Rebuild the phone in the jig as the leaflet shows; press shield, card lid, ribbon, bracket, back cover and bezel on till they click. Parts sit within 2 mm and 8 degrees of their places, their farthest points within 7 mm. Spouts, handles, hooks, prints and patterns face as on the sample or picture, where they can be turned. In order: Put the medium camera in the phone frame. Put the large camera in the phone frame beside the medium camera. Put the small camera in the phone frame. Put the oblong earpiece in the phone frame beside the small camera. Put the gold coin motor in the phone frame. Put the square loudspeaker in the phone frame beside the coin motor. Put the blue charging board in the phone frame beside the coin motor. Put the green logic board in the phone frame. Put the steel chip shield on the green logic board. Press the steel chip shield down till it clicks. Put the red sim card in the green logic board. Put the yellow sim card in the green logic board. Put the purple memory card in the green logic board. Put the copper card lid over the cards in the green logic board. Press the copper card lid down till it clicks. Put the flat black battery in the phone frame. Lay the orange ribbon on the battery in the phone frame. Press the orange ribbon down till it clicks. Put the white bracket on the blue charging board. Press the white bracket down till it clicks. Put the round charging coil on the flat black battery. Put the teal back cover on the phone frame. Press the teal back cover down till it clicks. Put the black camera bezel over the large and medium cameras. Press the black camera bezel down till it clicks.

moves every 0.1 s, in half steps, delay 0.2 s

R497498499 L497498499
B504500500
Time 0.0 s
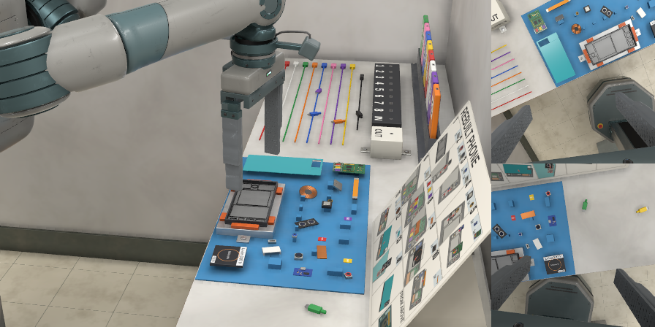C526 R504639523500600500456500410128e431582481 L499613630500600500457500410128e470561708

B515500500
B528500500
B538500500
L506502494 B542500500
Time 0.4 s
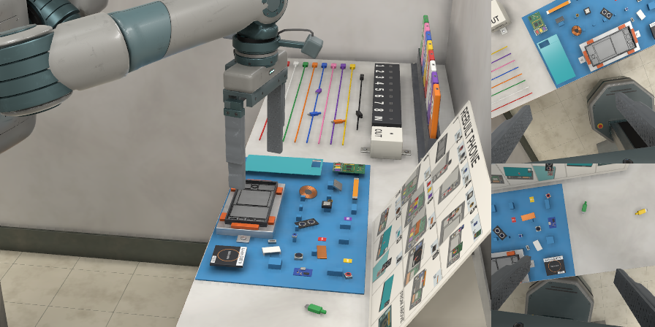C526 R508638522500600500456500410128e436582478 L503613628500600500457500410128e475561705

B539500500
B529500500
B514500500
hold
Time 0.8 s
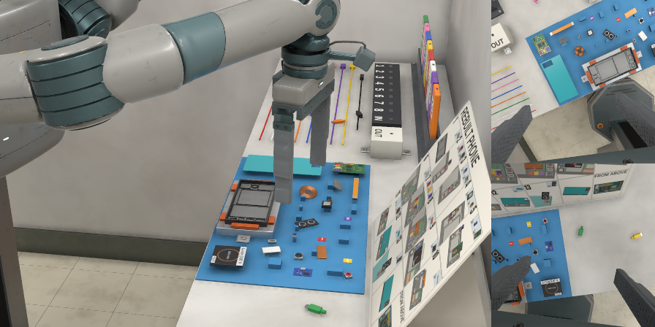C526 R524640514499600500456500410128e450582471 L520614620499600500457500410128e489561699

hold
hold
hold
hold
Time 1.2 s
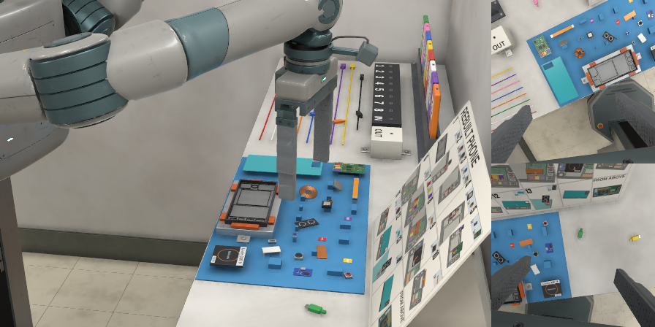C526 R522638515500600500457500410128e450581471 L518612621500600500456500410128e489561699

hold
hold
hold
hold
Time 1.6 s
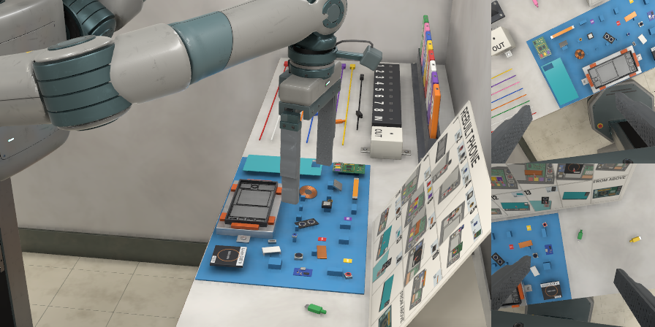C526 R524639514500600500456500410128e451582471 L519613620500600500457500410128e490561698

hold
hold
R490496492 L501498487499504498460
R478492485 L503500472498510497460
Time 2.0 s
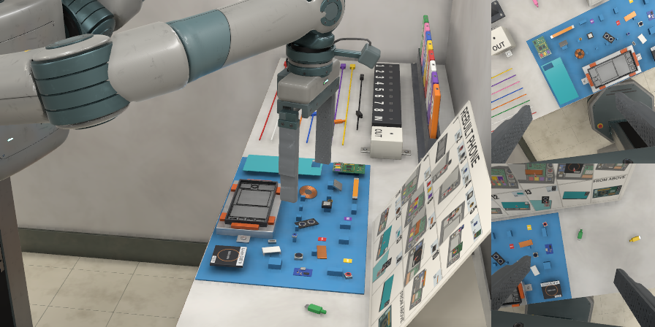C526 R524639514500600500456500410128e451582471 L519613620500600500457500410128e490561699

R455484465 L512508435496522493460
R432478447 L520522396494534487460
R413472430 L529554366490544485460e553490413
R402470421 L533582347489550483471e562502404
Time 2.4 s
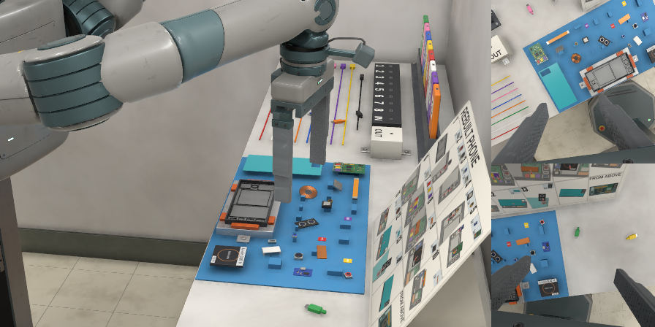C526 R519637510500600500456500410128e446581466 L521614613502600498448500414048e493559693

R398468418 L534606341487552484500e570520399
R397466420 L536616340485554484500e573534397
R397466420 L536620340481554486500e572548395
R394468419 L535622338480554487500e569558394
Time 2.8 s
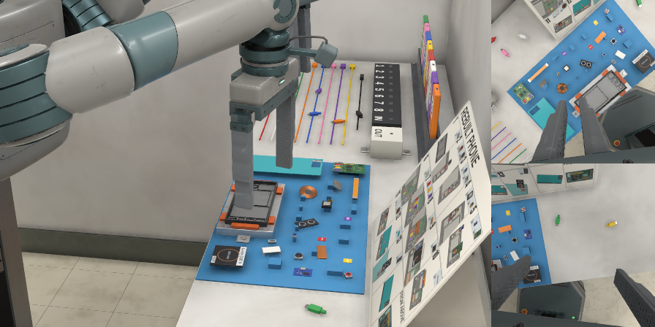C526 R504632497501600500456500410128e433579452 L527629589509599491427501432019e503560678

R394468419 L535622338481554489500e567568391
R396466418 L536624337479554490500e565580388
R396468418 L536624337479554490500e561590388
R396468418e395498449 L538624339477554491500e555602387
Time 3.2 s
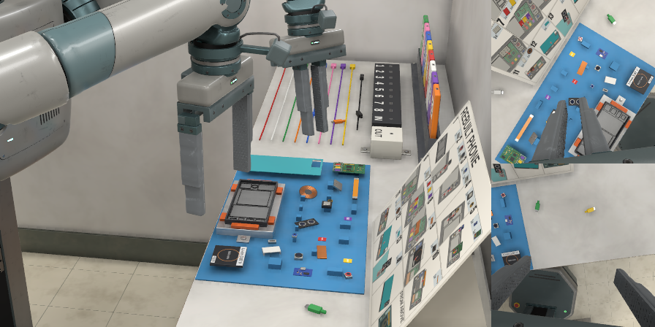C526 R488627485501600500456500410128e417578441 L533648563510597479410500456019e513569661

R397466420e388484457 L539622340476554492500e548612387
R395466421e388484464 L537622349477552494500e539620388
R400466425e393492468 L531622376481542496500e530616404
R408470429e405504472 L523616408485532495500
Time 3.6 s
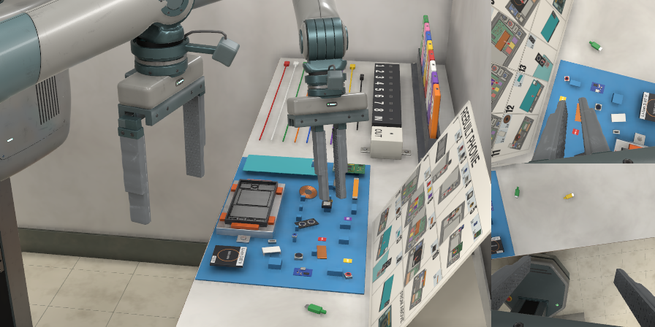C526 R471622471500600500456500410128e398576433 L539667538505594466401499484019e521585643

R429478446e427502481 L514592445
R451484465e453498490 L508564473
R473490484e476494497 L504534492
hold
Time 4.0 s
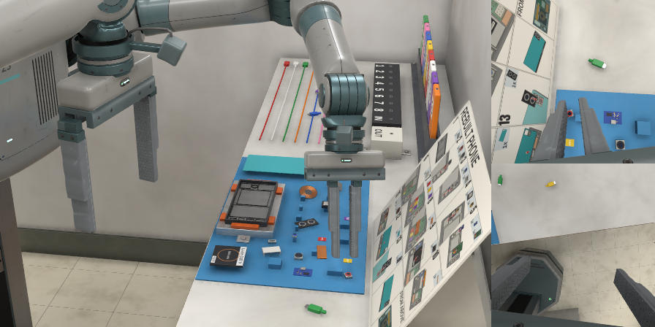C526 R459619461500600500456500410128e385576429 L542683526501592460400500498019e523598633

hold
hold
hold
hold
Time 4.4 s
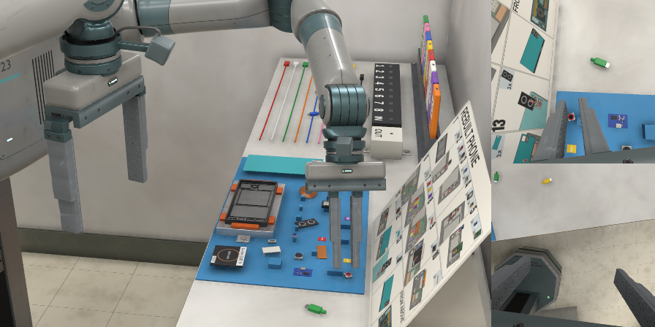C526 R458618461500600500456500410128e383576429 L542686525501591460400500498019e524599633

hold
hold
R498496504 L498498504
R499494506 L498496504
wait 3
L499498503
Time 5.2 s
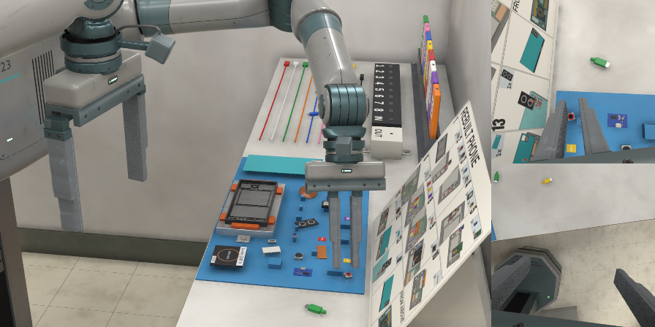C526 R458618461500600500456500410128e383575429 L542685526501591460400500498019e524599633

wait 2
L503500505510494501500
L506504506520488501500
L510510508533482502500
L510516508535480503500
L507514507528484503500
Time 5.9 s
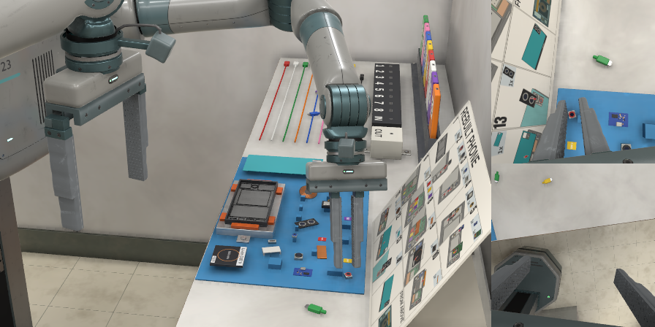C526 R458618461500600500456500410128e383575429 L543686526502595467400500493019e523597628

L504512507517490501500
R498498504
hold
hold
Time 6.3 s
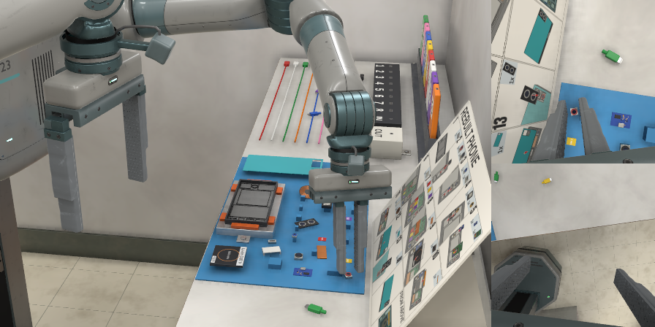C526 R458618461500600500456500410128e383575429 L544689527503598480401500486019e522596620

hold
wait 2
L497504502
L497510502
L497514502
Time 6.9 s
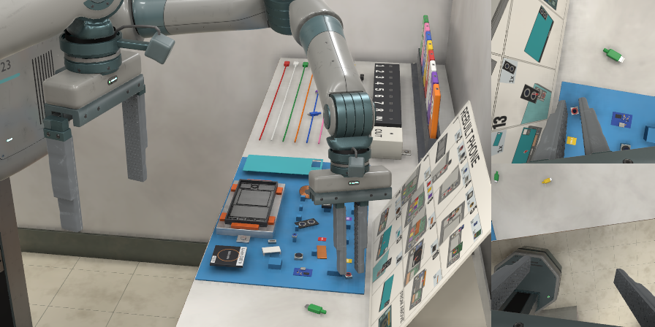C526 R458618461500600500456500410128e383576429 L544689527503598480401500486019e522596620

L498514501
L499512503
L499508503
hold
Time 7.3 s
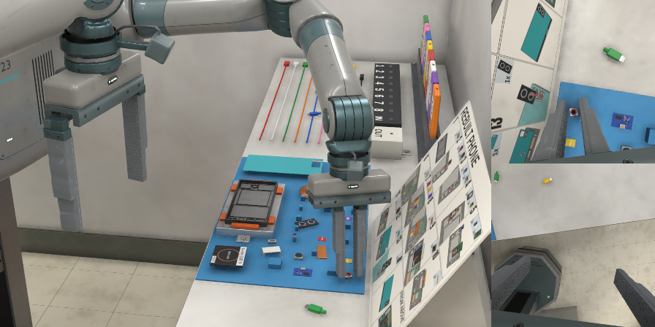C526 R458618461500600500456500410128e383576429 L544691527503598480401500486019e522598619

hold
L499498503498498501491
hold
hold
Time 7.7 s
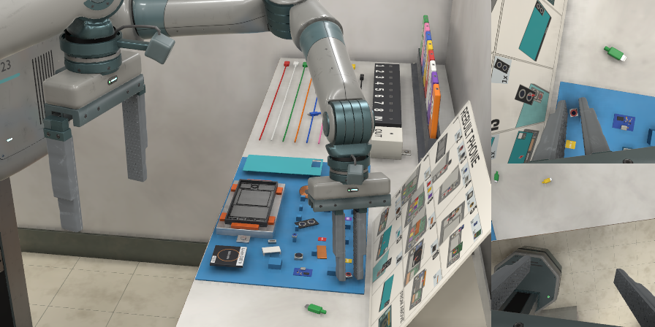C526 R458618461500600500456500410128e383576429 L544692527503598480401500486019e522599619

L499498503500500500500
hold
hold
L498492501
L498482501
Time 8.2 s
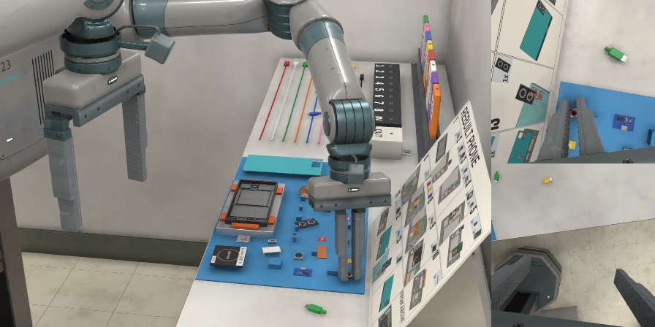C526 R458618461500600500456500410128e383576429 L544692527503598480401500485012e522599620

L497464502
L494450506e497474507
L480448520500504500500e498464518
L462454537500508500500
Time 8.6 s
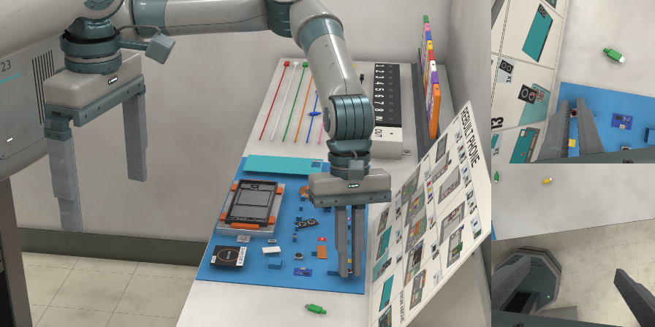C526 R458618461500600500456500410128e383576429 L544688527503598480401500485012e522596620

L435470565500514500500
L410482585500520500500
L395492603500522500500e501476603
L385496609501524502500e497478600
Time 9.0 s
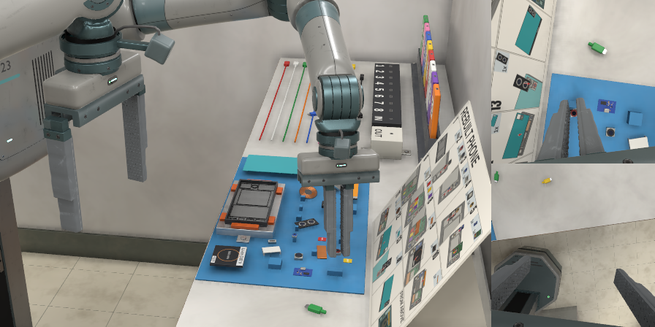C526 R458618461500600500456500410128e383576429 L536682535502598479400501491012e522590629

L383498613501524502500e494482600
L380500612501526502500e491486599
L384498608499526503500e488490591
L391500603501524502500e487494583
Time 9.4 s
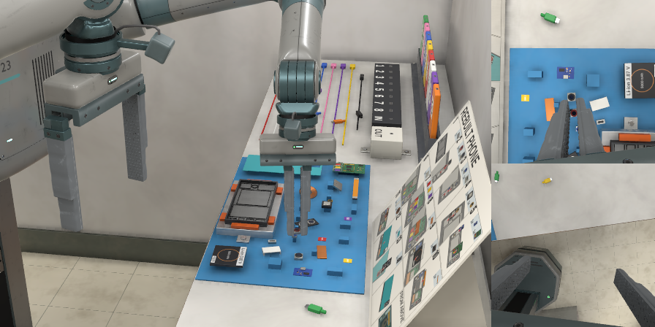C526 R458618461500600500456500410128e383576429 L518682552500598479400501504012e521586646

L414500583501518502500e489496563
L437502561501512502500
L464506533
L482512517501504502500
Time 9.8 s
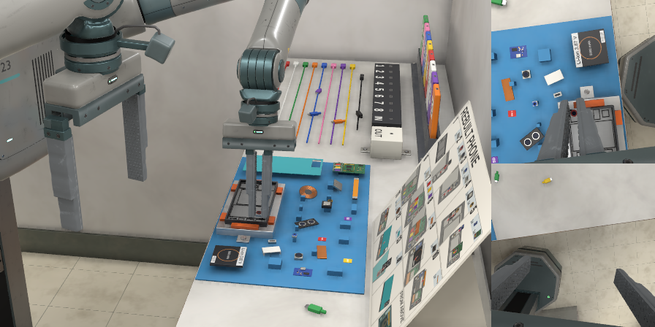C526 R458618461500600500456500410128e383576429 L504682565498598479401501515012e519585657

L493512507
L495510503
L497506502
hold
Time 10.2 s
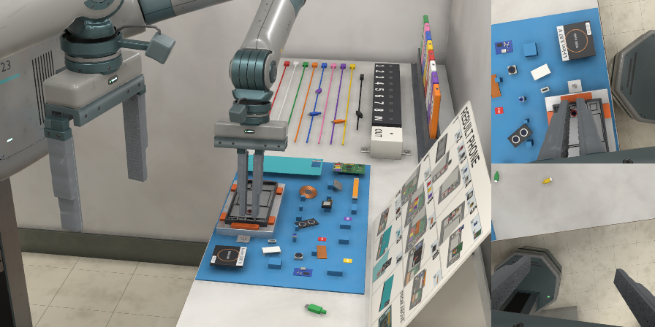C526 R458618461500600500456500410128e383576429 L502684567497598480401500517012e519586659

hold
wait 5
L499500498
hold
hold
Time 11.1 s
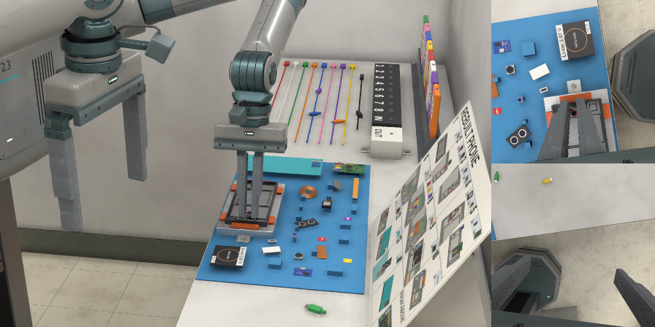C526 R458618461500600500456500410128e383576429 L502684567497598480401500517012e519587658

L498498501
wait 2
L499504503
L499508503
L499510503
L498508501
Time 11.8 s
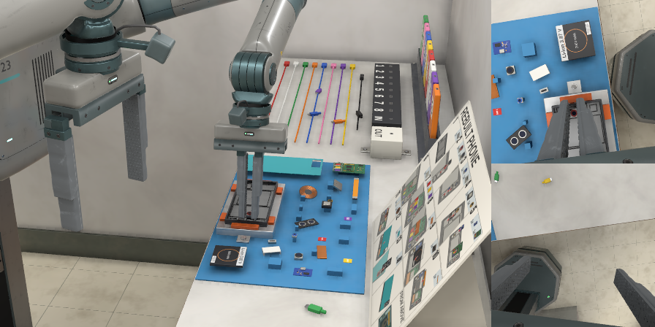C526 R458618461500600500456500410128e383576429 L502685567497598480401500517012e519587658

hold
hold
hold
hold
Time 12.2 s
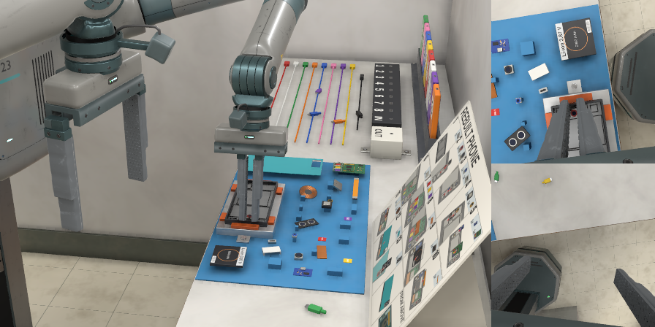C526 R458618461500600500456500410128e383576429 L502686567497598480401500517012e520588658

L498500501500500500503
hold
hold
hold
hold
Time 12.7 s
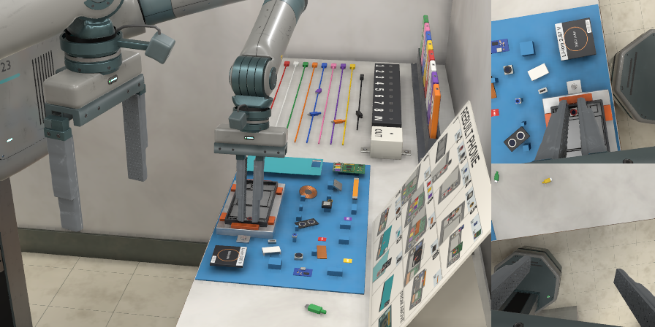C526 R458618461500600500456500410128e383576429 L502686567496598480401500517015e520588658

hold
L500492500
L503486498
L515482483504500499500
L532482465509498499507
L559488437517496496500e509482401
L580496414521494496500e510488369
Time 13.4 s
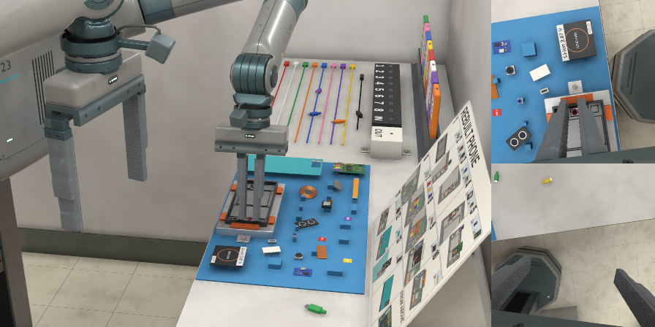C526 R458618461500600500456500410128e383576429 L503685566497598481401500517015e520587655

L590506400526494495500e506498342
L589516398524494496500e502512343
L571524419519494497500
L551528443514496496500
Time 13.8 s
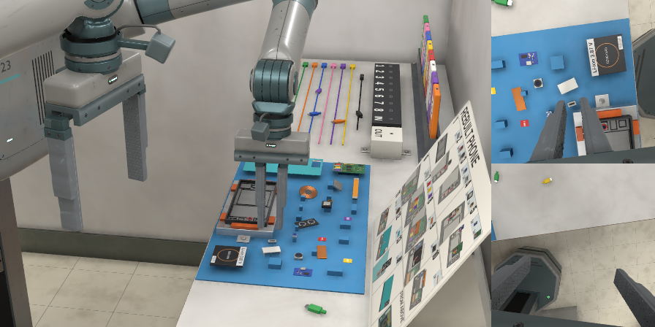C526 R458618461500600500456500410128e383576429 L515685553498600492401499514022e521585634

L529524471
L514516488
hold
hold
